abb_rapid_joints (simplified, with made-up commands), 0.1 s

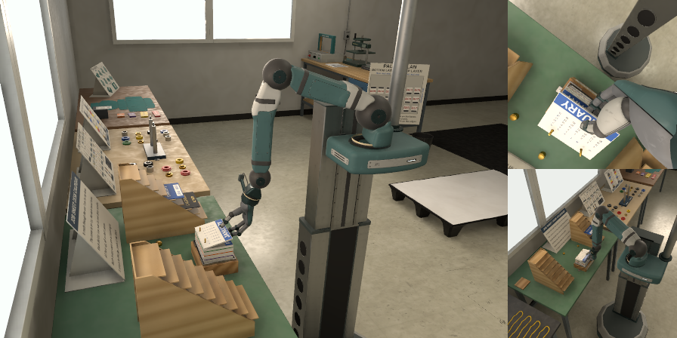R joints 106 63 115 -20 170, -85 -464 961, -13 -84 -53, 0 53 -85, 16, tips 15 32 124, 21 62 125, 4 65 126. Torso joints 918. Base. Camera 1205 -823 1750, -87 31 -38, 33 94 2
MoveAbsJ [106.3,63.3,115.2,-20.0,169.5], v10, fine, tool0;
g_MoveTo 16.1;
Set_thumb [15.2,32.1,124.4];
Set_index [20.9,61.7,125.1];
Set_middle [4.5,64.9,125.7];
Set_torso [917.7];
Set_base [0.0,0.0,0.0];

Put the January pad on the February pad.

MoveAbsJ [106.8,62.9,116.9,-20.2,170.1], v80, fine, tool0;
g_MoveTo 16.7;
Set_thumb [15.4,32.5,124.3];
Set_index [20.9,61.5,125.1];
Set_middle [4.1,66.0,126.2];
Set_base [-0.1,0.0,0.0];
